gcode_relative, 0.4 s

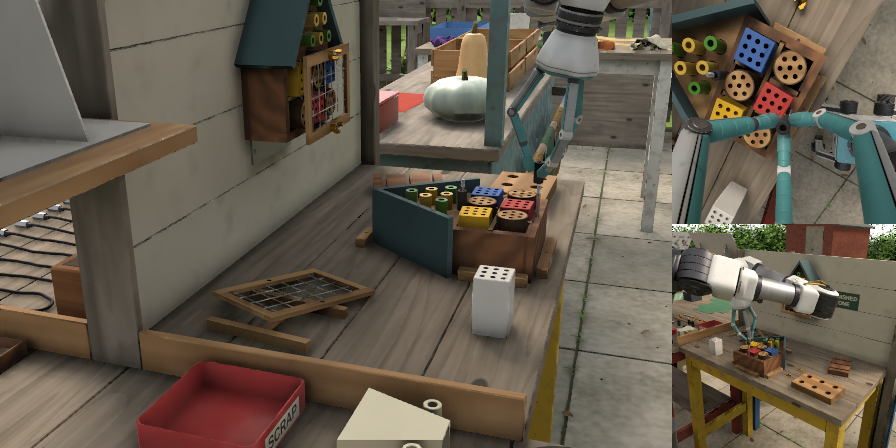R 331 -247 1001, 14 -13 -98, -86 48 -18, 10, tips 0 -12 199, 10 6 199, -10 6 199. Base. Camera 738 821 1310, -9 -94 -34, -99 10 -2

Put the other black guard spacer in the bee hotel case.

G91 G1 X-2.5 Y-0.9 Z-5.4 A-0.2 B-0.6 C0.0 S0.0
